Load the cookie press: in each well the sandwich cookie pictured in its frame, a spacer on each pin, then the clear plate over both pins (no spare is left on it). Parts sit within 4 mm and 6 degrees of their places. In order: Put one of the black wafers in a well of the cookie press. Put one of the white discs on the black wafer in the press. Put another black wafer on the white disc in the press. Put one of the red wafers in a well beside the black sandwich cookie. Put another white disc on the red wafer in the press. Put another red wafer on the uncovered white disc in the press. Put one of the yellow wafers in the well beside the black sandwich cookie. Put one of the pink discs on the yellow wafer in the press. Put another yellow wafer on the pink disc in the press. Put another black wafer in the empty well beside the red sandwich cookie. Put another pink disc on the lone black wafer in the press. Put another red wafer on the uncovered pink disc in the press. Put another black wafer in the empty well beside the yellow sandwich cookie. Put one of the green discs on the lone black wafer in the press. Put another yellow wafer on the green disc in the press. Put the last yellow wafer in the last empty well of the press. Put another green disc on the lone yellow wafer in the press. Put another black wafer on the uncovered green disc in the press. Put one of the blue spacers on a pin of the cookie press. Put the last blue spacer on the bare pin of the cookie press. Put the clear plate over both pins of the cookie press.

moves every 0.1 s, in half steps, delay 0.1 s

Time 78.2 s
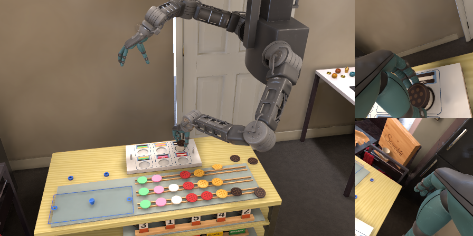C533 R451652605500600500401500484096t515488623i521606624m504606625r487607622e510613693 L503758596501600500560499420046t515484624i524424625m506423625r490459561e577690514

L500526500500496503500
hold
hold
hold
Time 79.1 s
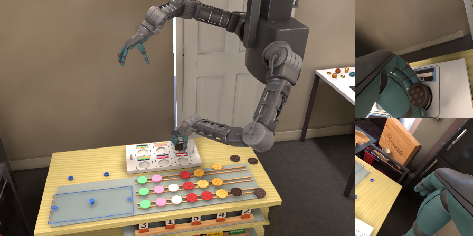C533 R451652605500600500401500484096t515488623i521606624m504606625r487607622e510613693 L503762596500600500562500422047t515485624i524423625m506422625r490459561e578692515

L500474492t500503500
L504470467i500498500r500501502
L507472443r500501504
L510482418i500499500
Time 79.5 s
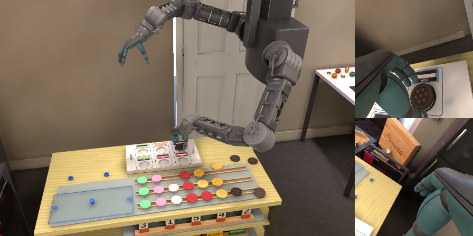C533 R451652605500600500401500484096t515488623i521606624m504606625r487607622e510613693 L503758594500600500562500422054t515488624i524420625m506419625r490459561e579689512

L511490405r500500503
L511496399
L512498401
L512502401t500499500
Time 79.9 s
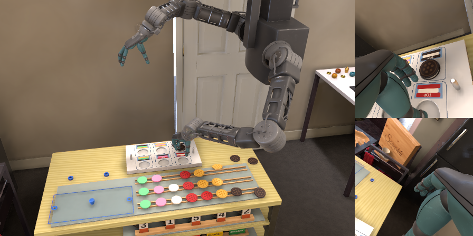C533 R451652605500600500401500484096t515488623i521606624m504606625r487607622e510613693 L505755572500600500562500422054t515488624i524419625m506419625r490460566e588679499

L512504401
L511506408
L508508422
L506514448
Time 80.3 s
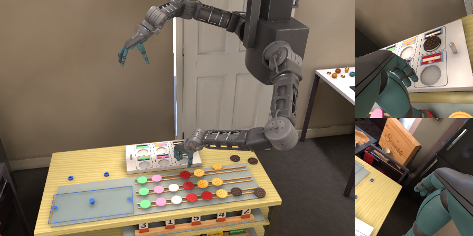C533 R451652605500600500401500484096t515488623i521606624m504606625r487607622e510613693 L508756553500600500562500422054t515488624i524419625m506419625r490460566e594672494

L504518470
L503514489
hold
hold
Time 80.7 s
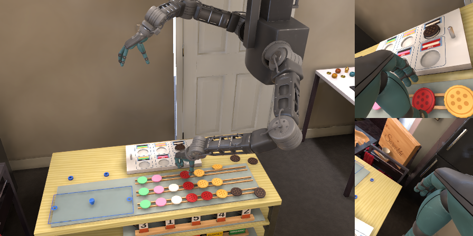C533 R451652605500600500401500484096t515488623i521606624m504606625r487607622e510613693 L509759547500600500562500422054t515488624i524419625m506419625r490460566e595672494

hold
L499514501
L499528501
L500532503
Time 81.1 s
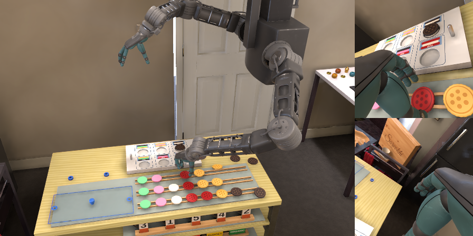C533 R451652605500600500401500484096t515488623i521606624m504606625r487607622e510613693 L508762547500600500562500422054t515488624i524419625m506419625r490460566e594673494

L499526501t500495500i499505500m500505500
L500516500
L500508500t500495500i500505500m500505500
Lt501500500i500499500m500501500
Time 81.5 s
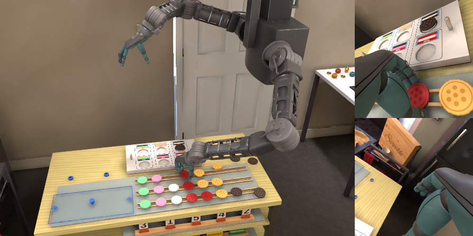C533 R451652605500600500401500484096t515488623i521606624m504606625r487607622e510613693 L508765547500600500562500422047t515485625i524423625m506423625r490460566e594675496

L500500500499500499500t501496499i500501500m500501499r500500499
L501488501r500500497e497488494
L500476506m500502500
L496466521t500497500i500502500m500503500r500500497
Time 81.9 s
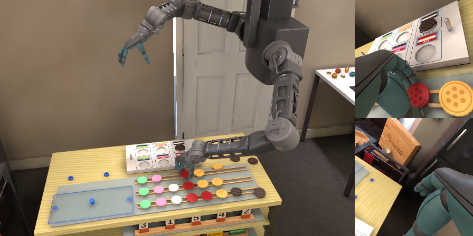C533 R451652605500600500401500484096t515488623i521606624m504606625r487607622e510613693 L508763548500600500562500422046t515484624i524423625m506422625r490460563e593674495

L497466547t499497500r500499498
L494476575r500499498
L493490588
L493502588
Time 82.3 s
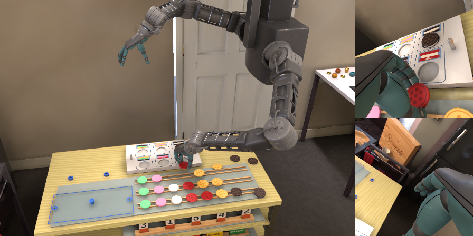C533 R451652605500600500401500484096t515488623i521606624m504606625r487607622e510613693 L507758559500600499562499422046t515484624i524424625m506423625r490459561e592674495

L494510572t500495500
L497518547501500501500
L500524523
L502516507
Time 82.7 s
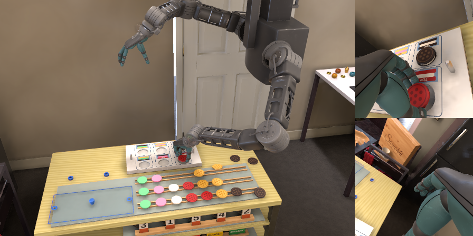C533 R451652605500600500401500484096t515488623i521606624m504606625r487607622e510613693 L507762572500600500562500422046t515484624i524424625m506423625r490459561e587681501

hold
hold
hold
L499502499t500497500
Lt500499500i500501500m500501500
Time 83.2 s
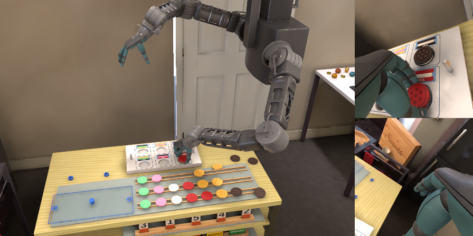C533 R451652605500600500401500484096t515488623i521606624m504606625r487607622e510613693 L507762572500600500562500422046t515484624i524424625m506423625r490459561e587682502

L500502500t500501500i500499500m500499500
L500498500t500503500i500496500m500496500
L498488493t500504500i500496500m500496500
L494478480t500503500
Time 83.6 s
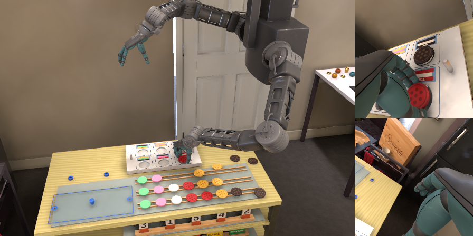C533 R451652605500600500401500484096t515488623i521606624m504606625r487607622e510613693 L507762572500600500562500422050t514486625i524421625m506421625r490459561e587682502

L488476452500502500500i500498500r500501503
L482482427500504500500r500501504
L477490403499504499500r500501504
L474496394499504499500
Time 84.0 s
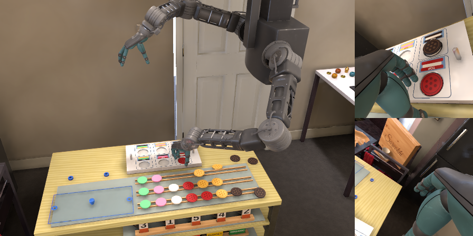C533 R451652605500600500401500484096t515488623i521606624m504606625r487607622e510613693 L504758561500600500561500421054t514488625i524419625m506419625r490460564e588677499

L475498393500506500500
L475498393500506500500r500500501
L477502400500506500500
L479504413500504500500
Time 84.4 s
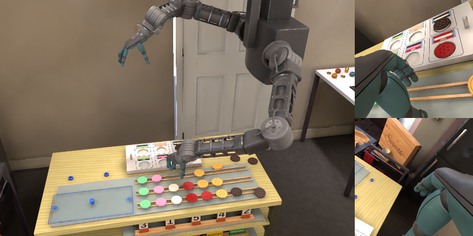C533 R451652605500600500401500484096t515488623i521606624m504606625r487607622e510613693 L498757538500600500558500418054t514488625i524419625m506419625r490460566e589674496

L486508437500504500500
L492510459
L495508482499502499500
L497504494e493496499
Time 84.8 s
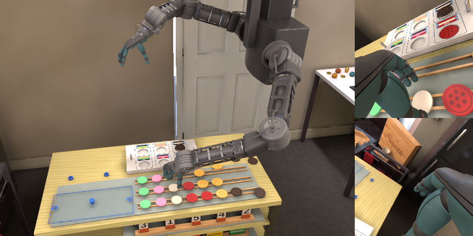C533 R451652605500600500401500484096t515488623i521606624m504606625r487607622e510613693 L495759526500600500556500417054t514488625i524419625m506419625r490460566e587675497

hold
hold
L500516500
L497530500
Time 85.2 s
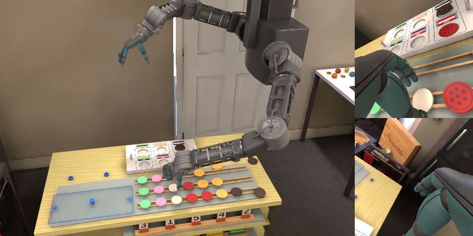C533 R451652605500600500401500484096t515488623i521606624m504606625r487607622e510613693 L495760526500600500555499417055t514488625i524419625m506419625r490460566e586675497

L497532503
L499524501t501494500i500506500m500506500
L500514500t501498500i500501500m500501500
L500506500t501495500i500502500m500502500r500500498
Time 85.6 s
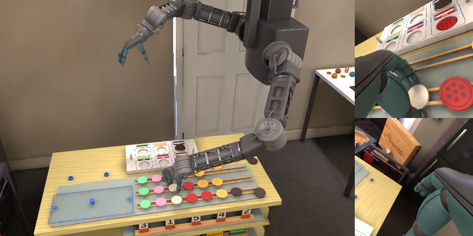C533 R451652605500600500401500484096t515488623i521606624m504606625r487607622e510613693 L495766526500600500556500417048t515485625i524422625m506422625r490460566e585678500

L499502499t500496500i500505500m500505500r500499500
L499498499i500505500m500505500r500500501
L500486500t500496500i500505500m500505500r500500501
L501474504t500498500i499500500m500501500
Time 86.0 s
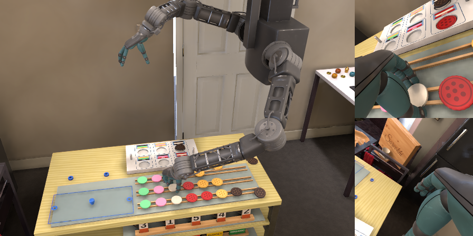C533 R451652605500600500401500484096t515488623i521606624m504606625r487607622e510613693 L494766526500600500556500417043t515483625i524425625m506425625r490460566e584678500

L506466525500498500500t500495499i500501500m500501499r500500498
L512466551r500500497
L518476576500496500500t500494499i500503500m500503499r500500497
L522488590501496501500t500496500r500500497
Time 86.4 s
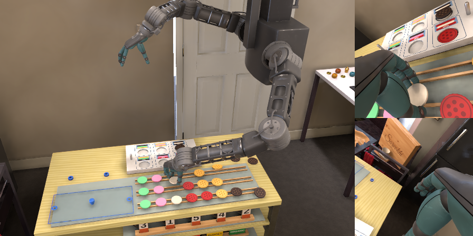C533 R451652605500600500401500484096t515488623i521606624m504606625r487607622e510613693 L497758535500600499557499418041t515481624i524425626m506425625r490460563e588674497

L526496597501496501500r500499498e501496499
L526500597500496500500r500499498
L523500597500496500500
L523504597503496500500
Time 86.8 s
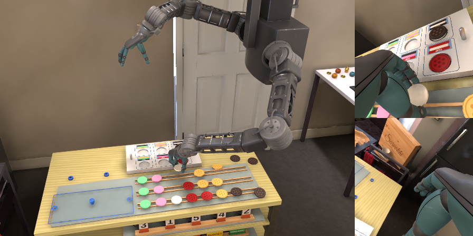C533 R451652605500600500401500484096t515488623i521606624m504606625r487607622e510613693 L502758556500600499559499420041t515482625i524426626m506426625r490459561e587675497

L523506589503494500500
L520510575
L514516549500496500500
L506522525
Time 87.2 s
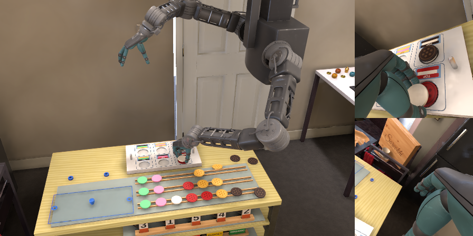C533 R451652605500600500401500484096t515488623i521606624m504606625r487607622e510613693 L506760570500600500562500421041t515482625i524426626m506426625r490459561e586679500

L503516508
L500506503
hold
hold
Lt500497500i500501500m500501500
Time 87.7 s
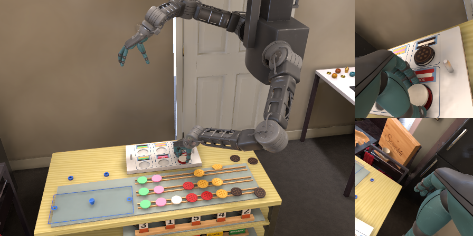C533 R451652605500600500401500484096t515488623i521606624m504606625r487607622e510613693 L506762572500600500562500422041t515482625i524426626m506426625r490459561e586681502

Lt501500500i500501500m500501500
L500502500t500502500i500498500m500498500
L500500497t500504500i500495500m500496500
L501490493t500504500m500495500
L503478483i500496500m500497500r500500501
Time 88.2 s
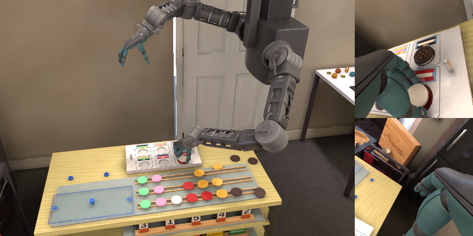C533 R451652605500600500401500484096t515488623i521606624m504606625r487607622e510613693 L507762572500600500562500422047t515484625i524423626m506423625r490459561e586681501

L503476459r500501503
L507482432t500502500i500497500m500498500r500501504
L510490409
L512494401r500500502
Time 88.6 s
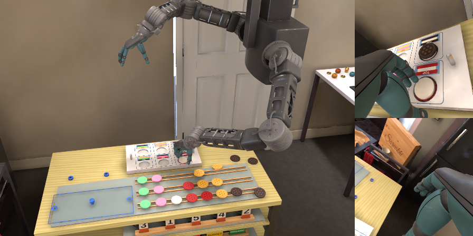C533 R451652605500600500401500484096t515488623i521606624m504606625r487607622e510613693 L508758562500600500562500422053t515487625i524419626m506420625r490460564e591674496

L514498396
L514498396r500500501
L512502404
L510502418
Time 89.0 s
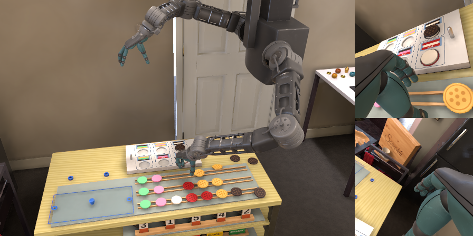C533 R451652605500600500401500484096t515488623i521606624m504606625r487607622e510613693 L510757540500600500562500422054t515488625i524418626m506419625r490460566e598667491

L509508442
L505510463
L503508483
hold
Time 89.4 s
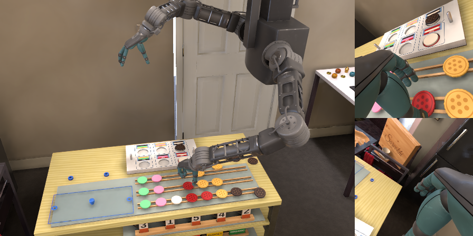C533 R451652605500600500401500484096t515488623i521606624m504606625r487607622e510613693 L512759529500600500562500422054t515488625i524418626m506419625r490460566e600667490

hold
hold
L499514501
L497528500
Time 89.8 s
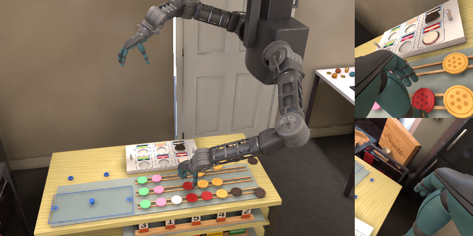C533 R451652605500600500401500484096t515488623i521606624m504606625r487607622e510613693 L512759529500600500562500422054t515488625i524418626m506419625r490460566e600667490

L499532501e487514507
L500526500t500495499i500505499m500505500
L499516499
Li500505500m500505500
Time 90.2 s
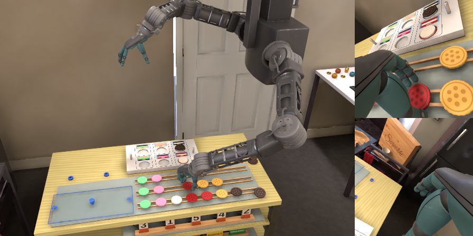C533 R451652605500600500401500484096t515488623i521606624m504606625r487607622e510613693 L511765529500600500562500422050t515486624i524421625m506421625r490460566e598669492

Lt500501500i500505500m500500501
L501498501t500496500i500501500m500501500
L500486503t500495500r500500498
L500472508t500494500m500503499r500500497
L495464534i499502500
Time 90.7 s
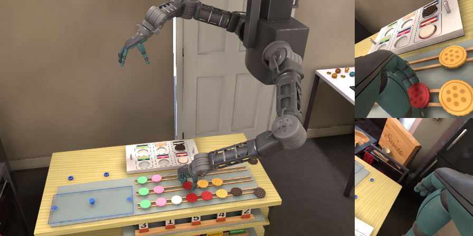C533 R451652605500600500401500484096t515488623i521606624m504606625r487607622e510613693 L511764529500600500562500422046t515484624i524423625m506423626r490460565e598668491

L491468567r500500497
L488480594r500499498
L488492605i500502500r500499498
L487498609
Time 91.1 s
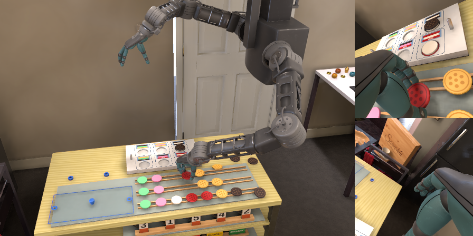C533 R451652605500600500401500484096t515488623i521606624m504606625r487607622e510613693 L510758544500600500562500422046t515484625i523424625m506423625r490459561e595670493

L487500609
L488504602
L490510588e465534530
L494518561e474526525
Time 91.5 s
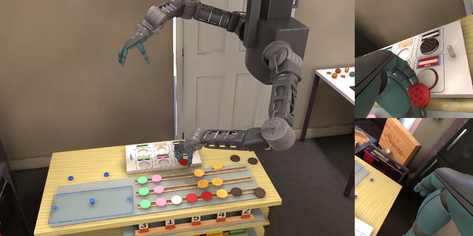C533 R451652605500600500401500484096t515488623i521606624m504606625r487607622e510613693 L507759566500600500562500422046t515484625i524424625m506423625r490459561e587678499

L496522533
L500518511
hold
hold
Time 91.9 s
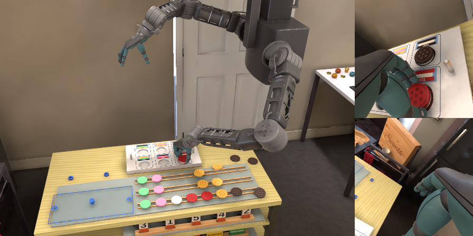C533 R451652605500600500401500484096t515488623i521606624m504606625r487607622e510613693 L506762572500600500562500422046t515484625i524424625m506423625r490459561e585680501

hold
Lt500498500i500501500m500501500
L500502500t501500500i500501500m500501500
Lt500502500i500498500m500498500
L500498500t500504500i500495500m500496500
L501484499m500496500
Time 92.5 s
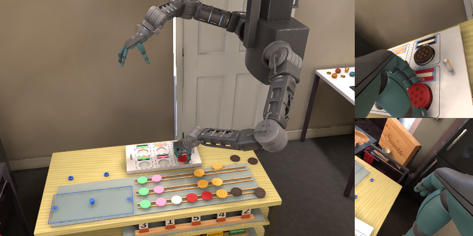C533 R451652605500600500401500484096t515488623i521606624m504606625r487607622e510613693 L506763572500600500562500422047t515485625i524423625m506423625r490459561e585680501

L507472493500502500500r500500501
L525468474500506500500r500501503
L546472452500508500500r500501504
L564482437500510500500r500501504
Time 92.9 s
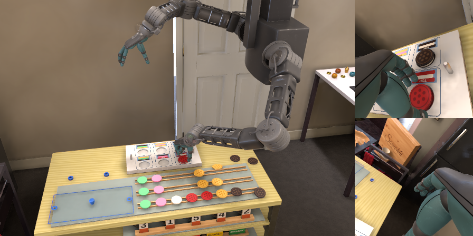C533 R451652605500600500401500484096t515488623i521606624m504606625r487607622e510613693 L510757569500600500560500420054t515488625i524419625m506419625r490459563e590675496

L574494429500512500500
L575498425499514499500
L575500425499514499500
L575500425500516500500
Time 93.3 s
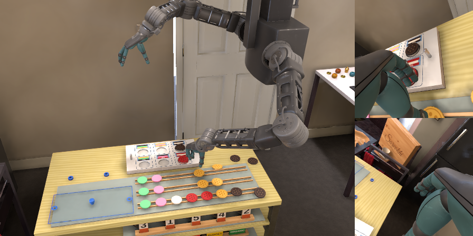C533 R451652605500600500401500484096t515488623i521606624m504606625r487607622e510613693 L523756556500600500554500416055t515488625i524419625m506419625r490460566e600666490

L575502425501514499500
L569504431501514499500
L560508441500512500500
L542516460500510500500
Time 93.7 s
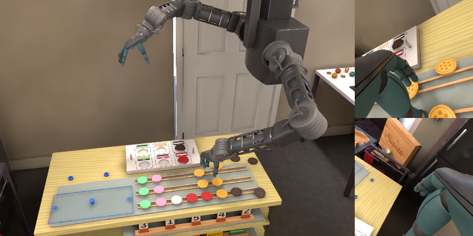C533 R451652605500600500401500484096t515488623i521606624m504606625r487607622e510613693 L538756540500600500545500411055t515488625i524419625m506419625r490460566e610654486

L522520477499508499500
L508516491
R500500500
hold
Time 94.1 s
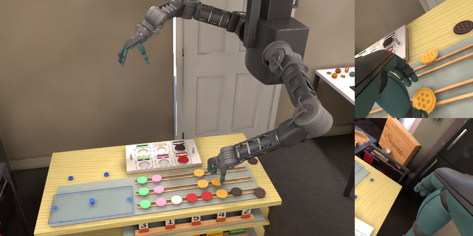C533 R451652605500600500401500484096t515488623i521606624m504606625r487607622e510613693 L544759535500600500540500408055t515488625i524419625m506419625r490460566e612652485

hold
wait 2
Le507506501
hold
Le514510503
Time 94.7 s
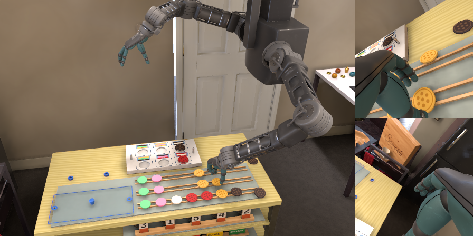C533 R451652605500600500401500484096t515488623i521606624m504606625r487607622e510613693 L544759535500600500540499408055t515488625i524419625m506419625r490460566e613652486

Le516514504
L503502500e517516505
Le517516505
L500500500e519518507
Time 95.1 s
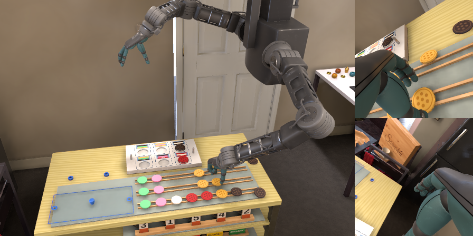C533 R451652605500600500401500484096t515488623i521606624m504606625r487607622e510613693 L545759535500600500540499408055t515488625i524419625m506419625r490460566e616656487

Le520522508
Le521524509
Le523526511
Le527532515
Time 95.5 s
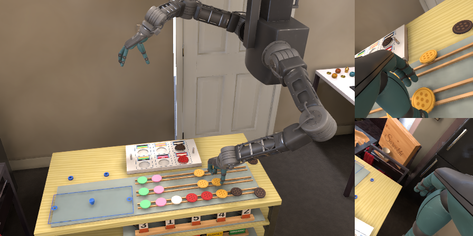C533 R451652605500600500401500484096t515488623i521606624m504606625r487607622e510613693 L544759535500600500540500408055t515488625i524419625m506419625r490460566e621660489

L501500501e531538519
Le534544525
Le535550530
Le536556537
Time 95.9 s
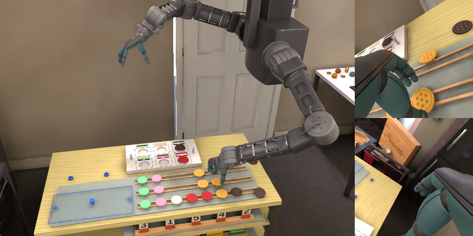C533 R451652605500600500401500484096t515488623i521606624m504606625r487607622e510613693 L545759535500600500540500408055t515488625i524419625m506419625r490460566e628669494

L501502501501500499500e533560543
Le531562549
Le528564555
Le524564559
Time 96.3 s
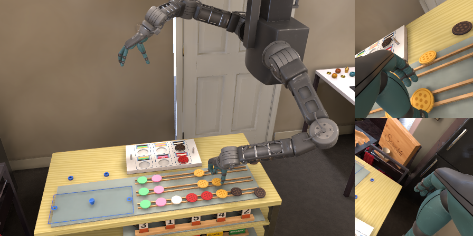C533 R451652605500600500401500484096t515488623i521606624m504606625r487607622e510613693 L545759535500600500540500408055t515488625i524419625m506419625r490460566e633679501

L500500503e520562563
Le512554559
hold
hold
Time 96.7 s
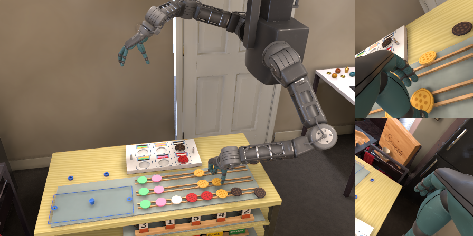C533 R451652605500600500401500484096t515488623i521606624m504606625r487607622e510613693 L545759535500600500540500408055t515488625i524419625m506419625r490460566e638693515

hold
hold
L499514499500498500500
L496526496
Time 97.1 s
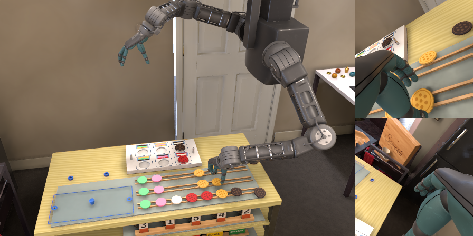C533 R451652605500600500401500484096t515488623i521606624m504606625r487607622e510613693 L544759535500600500540500408055t515488625i524419625m506419625r490460566e638693514

L497530497
L500524500t500495500i500505500m500505500
L500516500
Lt500495500i500505500m500505500
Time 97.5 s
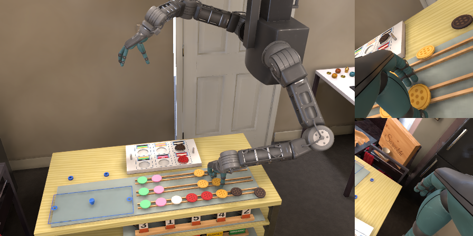C533 R451652605500600500401500484096t515488623i521606624m504606625r487607622e510613693 L544764534500600500541500409053t515488625i524420625m506420625r490460566e636694516

Lt500500499i500505500m500504500
L500498500t500496499i500502499m500502499
L499486501r500499498
L493472504t500493500r500500497
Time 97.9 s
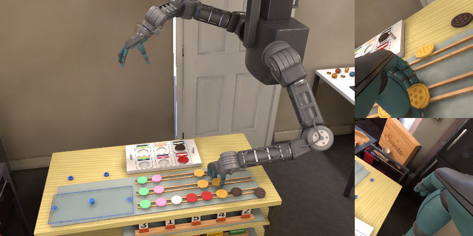C533 R451652605500600500401500484096t515488623i521606624m504606625r487607622e510613693 L544765534500600500541500409046t515486624i524425625m506424625r490460566e636695516

L472468523500498500500i500501500m500502500r500500497
L450472543501496501500t500495500r500500497
L432482562501494501500r500499498e451534519
L425490569500492500500e437542528
